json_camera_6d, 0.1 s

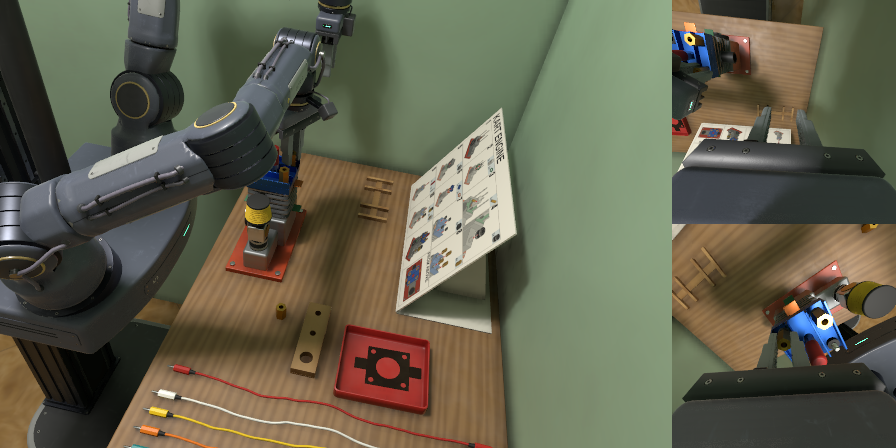R -90 -139 1033, -10 73 68, -62 48 -62, 17. L -17 -338 1085, -10 73 67, 18 -65 74, 36. Base. Camera 1623, 10 -73 -68
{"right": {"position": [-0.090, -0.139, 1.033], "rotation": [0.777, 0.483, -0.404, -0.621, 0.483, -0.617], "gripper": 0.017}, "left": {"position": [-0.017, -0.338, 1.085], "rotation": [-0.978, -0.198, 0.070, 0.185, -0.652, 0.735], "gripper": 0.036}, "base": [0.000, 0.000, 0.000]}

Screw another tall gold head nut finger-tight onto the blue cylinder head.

{"right": {"position": [-0.089, -0.140, 1.034], "rotation": [0.568, 0.600, -0.563, -0.816, 0.325, -0.478], "gripper": 0.000}, "left": {"position": [-0.017, -0.338, 1.085], "rotation": [-0.978, -0.198, 0.070, 0.185, -0.652, 0.735], "gripper": 0.036}, "base": [0.000, 0.000, 0.000]}
